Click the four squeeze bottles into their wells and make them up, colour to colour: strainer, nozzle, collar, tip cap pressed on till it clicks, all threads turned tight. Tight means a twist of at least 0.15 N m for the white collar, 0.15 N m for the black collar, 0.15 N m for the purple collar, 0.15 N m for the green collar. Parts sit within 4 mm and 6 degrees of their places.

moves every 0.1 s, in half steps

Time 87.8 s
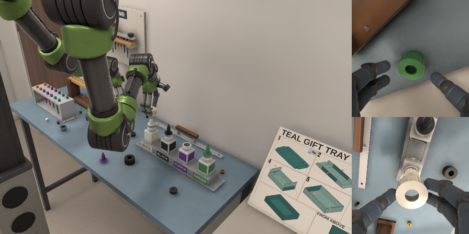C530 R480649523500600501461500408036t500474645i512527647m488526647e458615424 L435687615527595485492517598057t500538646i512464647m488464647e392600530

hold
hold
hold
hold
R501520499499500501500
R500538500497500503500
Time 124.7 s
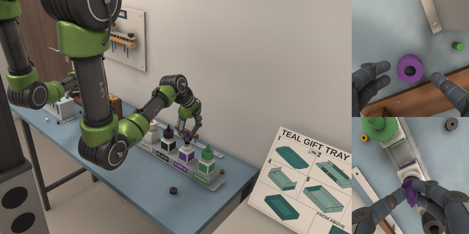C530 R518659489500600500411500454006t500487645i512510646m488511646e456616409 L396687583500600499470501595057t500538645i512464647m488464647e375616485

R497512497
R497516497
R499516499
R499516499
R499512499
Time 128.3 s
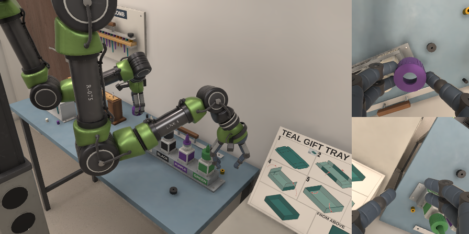C530 R547649435500600500401500513040t500471645i512528647m488528647e452616405 L464653530500600501465499594036t500528645i512474647m488475647e392614487

L616454415500500497500
L619454420501502493500
L622456426503506491500
L623456427503506489500
L623460425501506490500
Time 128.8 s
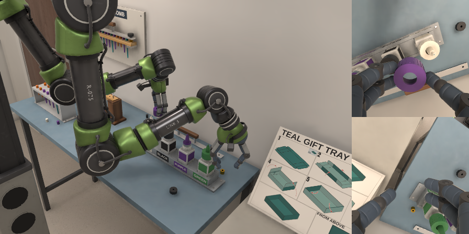C530 R547649435500600500401500513040t500471645i512528647m488528647e452616405 L491643513503600502466499594036t500528645i512474647m488475647e411608485

L620464419500504492500
L616474412
L609486408499498499500
L585510412496492504500
L558534423494488509500
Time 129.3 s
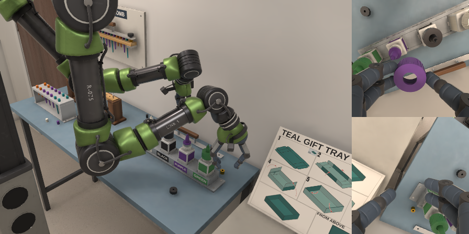C530 R547649435500600500401500513040t500471645i512528647m488528647e452616405 L514639496505600502466500594036t500528645i512474647m488475647e431596480

L527552446496488510500
L508558469
L497544486499496504500
hold
hold
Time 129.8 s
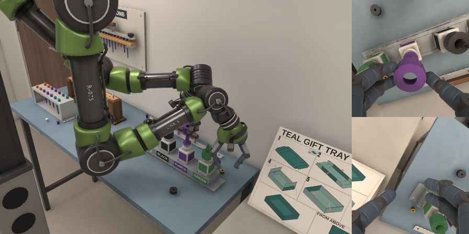C530 R547649435500600500401500513040t500471645i512528647m488528647e452616405 L518649489500600500461500592036t500528645i512474647m488475647e438591477

hold
hold
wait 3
R494496500 L496498501
hold
hold
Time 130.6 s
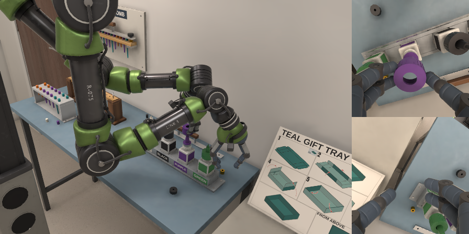C530 R546649435500600500401500513040t500471645i512528647m488528647e452616405 L517649489500600500461500592036t500528645i512474647m488475647e438591477

hold
L494518500499500499500
L494536500
L494550500
L496548501
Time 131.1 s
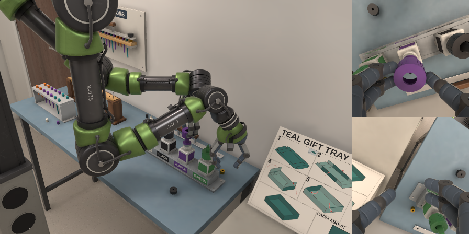C530 R546649435500600500401500513040t500471645i512528647m488528647e452616405 L517654489500600499461501592036t500528645i512474647m488475647e437591477

L497542500
L497536500
L497534500
L497534500
L496532499
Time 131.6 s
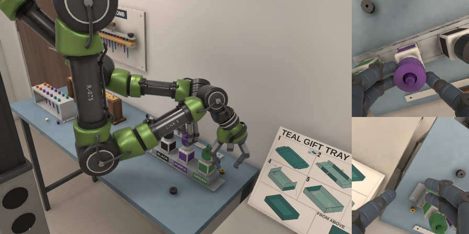C530 R546649435500600500401500513040t500471645i512528647m488528647e452616405 L517661489500600499461501592036t500528645i512474647m488475647e439590477

L497528500500502497500
L497518500500512497500
L497510500500530497500
L496504501500556500500
L496502501500584500500
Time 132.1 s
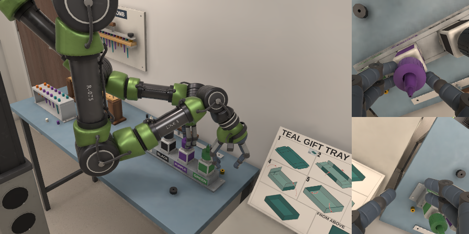C530 R546649435500600500401500513040t500471645i512528647m488528647e452616405 L517665489501600499478501598036t500528645i512473647m488475647e436592477

L496502501500610500500
L497500500501630499500
L497500500501642499500
L497500500501646499500
L497502500501648499500
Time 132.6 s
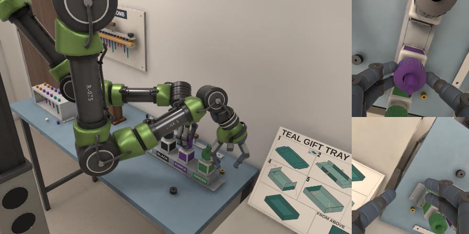C530 R546649435500600500401500513040t500471645i512528647m488528647e452616405 L517665489499600498554502584036t500528645i512474647m488475647e422603479

L496502499503642497500
L496502499501616496500
L496502499501584496500
L494502500500548497500
hold
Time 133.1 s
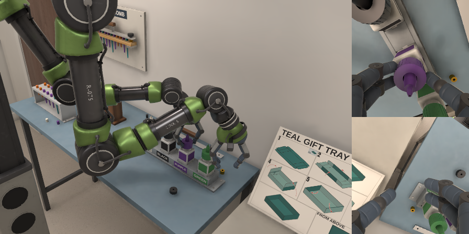C530 R546649435500600500401500513040t500471645i512528647m488528647e452616405 L517665488499600500597501525036t500528645i512474646m488475647e414607482

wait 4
Lt500497500i500502500m500503500
Lt500499500i500500501m500501500
Lt500501500i500498500m500498500
Lt500503500i500497500m500497500
Lt500504500i500496500m500496500
